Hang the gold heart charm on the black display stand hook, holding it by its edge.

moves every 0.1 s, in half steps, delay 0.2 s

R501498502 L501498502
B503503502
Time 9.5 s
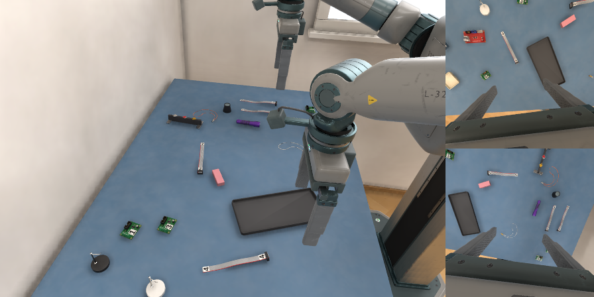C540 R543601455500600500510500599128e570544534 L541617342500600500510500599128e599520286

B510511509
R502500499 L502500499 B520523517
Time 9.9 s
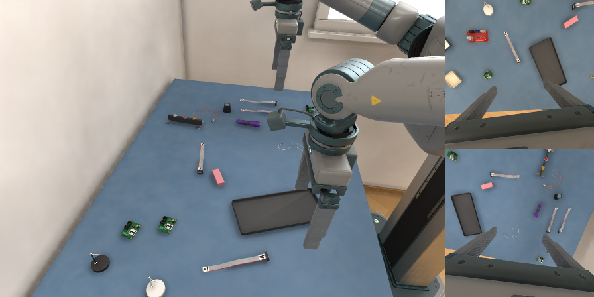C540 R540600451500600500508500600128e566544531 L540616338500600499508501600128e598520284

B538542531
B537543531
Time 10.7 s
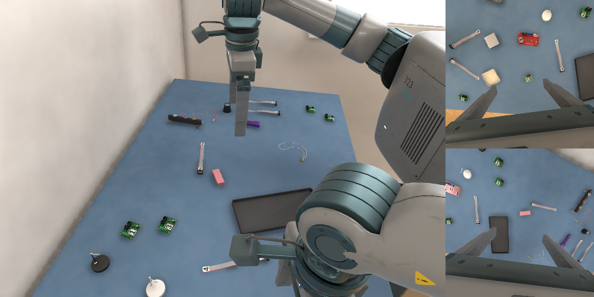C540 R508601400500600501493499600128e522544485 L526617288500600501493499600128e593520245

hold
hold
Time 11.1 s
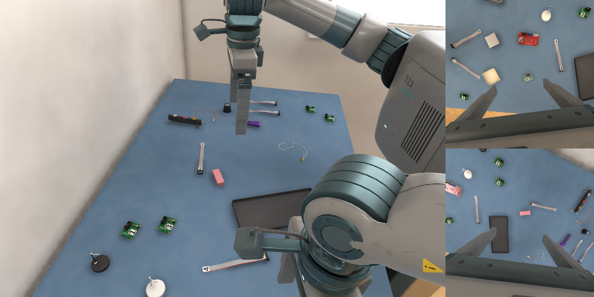C540 R509601401500600500493500600128e521544484 L526616290500600500493500600128e593520244

hold
hold
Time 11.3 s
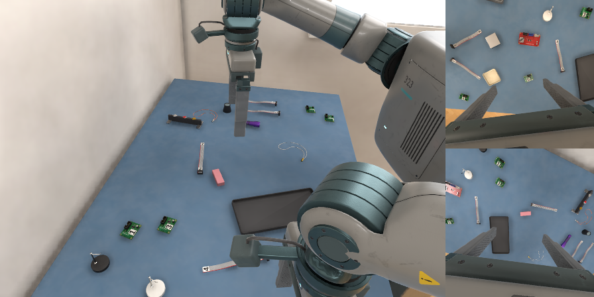C540 R509601400500600500493500600128e521544483 L526617289500600500493500600128e592520244

hold
hold
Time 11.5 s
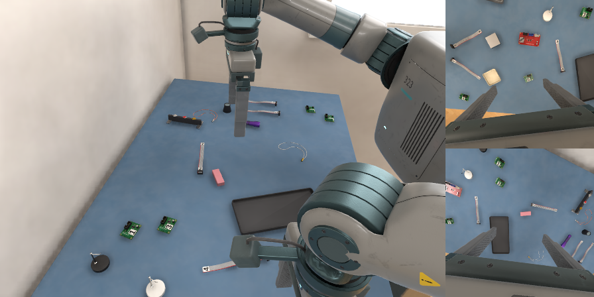C540 R509601400500600500493500600128e521544483 L526617289500600500493500600128e592520244

hold
R495504516500502500488
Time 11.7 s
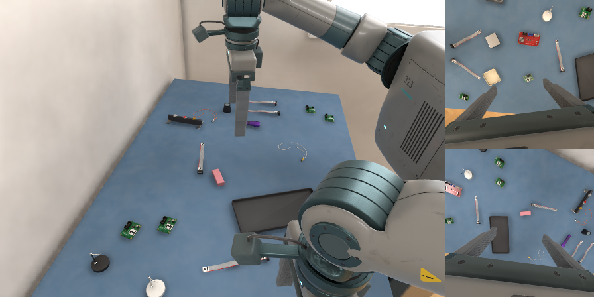C540 R509601400500600500493500600128e521544483 L526617289500600500493500600128e592520244

R488510534499504498476
R477518560500506497500
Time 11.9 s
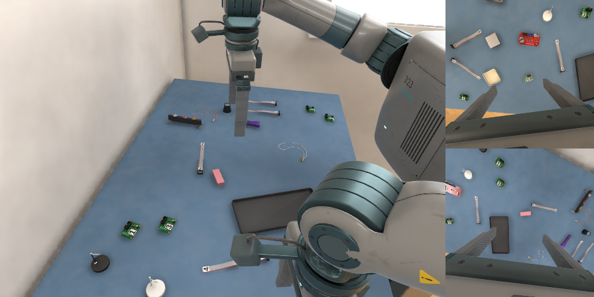C540 R509601400500600500493500600128e521544483 L526617289500600500493500600128e592520244

R470526580499508496488
R460534597501510494500
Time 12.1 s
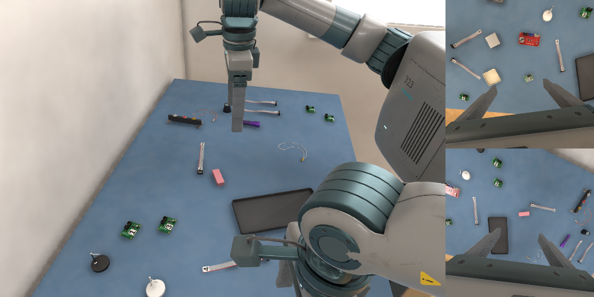C540 R507602403500600500494500600104e522545485 L526617289500600500493500600128e592520244

R456540608501512494488e529540578
R453544615501514494500e532538576
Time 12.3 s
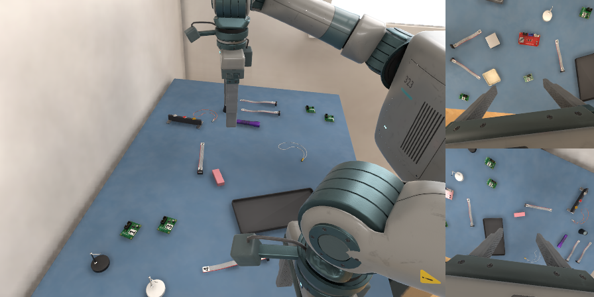C540 R503605412502600500498500600092e524550494 L526617289500600500493500600128e592520244

R453546615501514494488
R453546615501514494500
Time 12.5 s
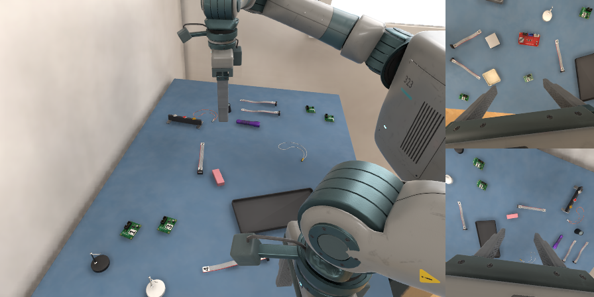C540 R500608420504600500500500600080e525552497 L526617289500600500493500600128e592520244

R453550615501512494488
R452552613499512496500
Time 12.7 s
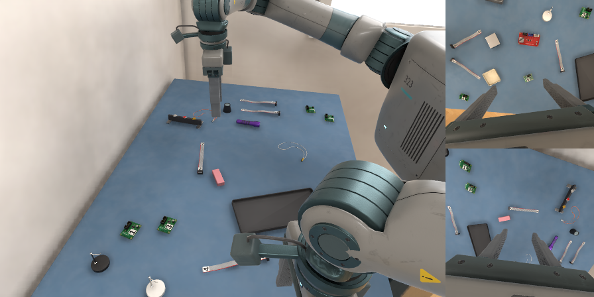C540 R495613432507600500506500600068e530557507 L526617289500600500493500600128e592520244

R454556612499512496488
R454558609499514496500e528532541
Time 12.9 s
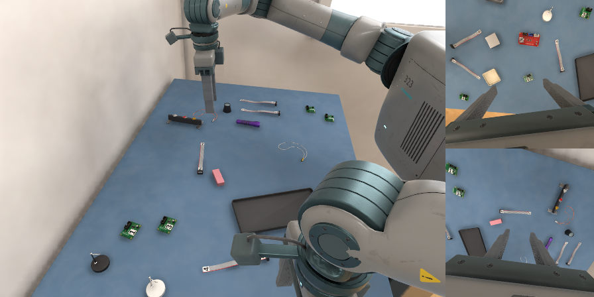C540 R490618442508600499509500600056e532561512 L526617289500600500493500600128e592520244

R454562609501514494500
R454564606501514494500
